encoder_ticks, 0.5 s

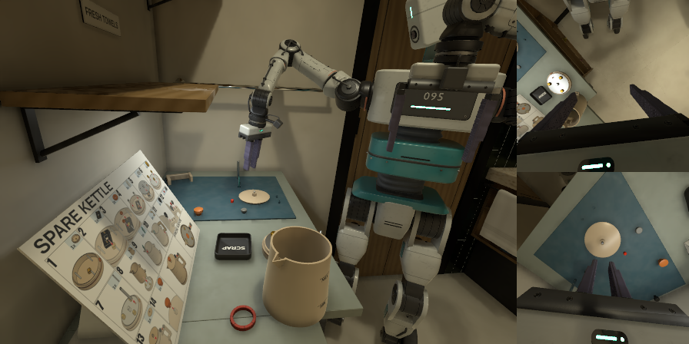R joints 33 125 -62 125 93 -58 117, 207 -551 942, -4 -16 -99, 95 -31 1, 27. L joints 110 3 -84 75 -72 102 -106, 439 -37 1137, 0 0 -100, 0 100 0, 128. Torso joints 397. Base. Camera 1043 -163 1261, -86 -36 -35, -40 91 5
2418,3474,1339,3467,3112,1383,3380,27,3301,2086,1089,2897,1229,3203,844,128,397,0,0,2048

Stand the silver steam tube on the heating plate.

2497,3606,1107,3365,3160,1485,3109,27,3303,2085,1089,2896,1229,3205,844,128,395,0,0,2048
